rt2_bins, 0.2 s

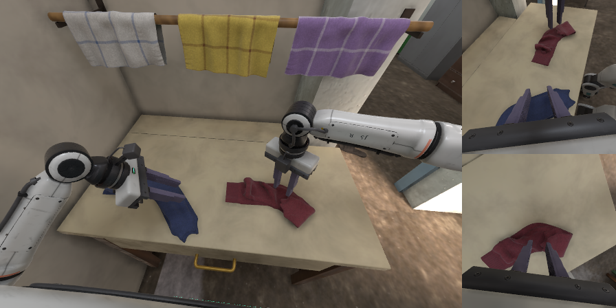R 449 -130 848, -6 -8 -99, -62 -78 10, 35. L 389 192 878, 28 -50 -82, -87 -49 0, 44. Base. Head 6 49. Camera 148 8 1337, 66 7 -75, 10 -100 0

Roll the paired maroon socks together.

0 123 122 130 149 112 127 183 128 128 128 128 128 128 168 128 128 128 128 128
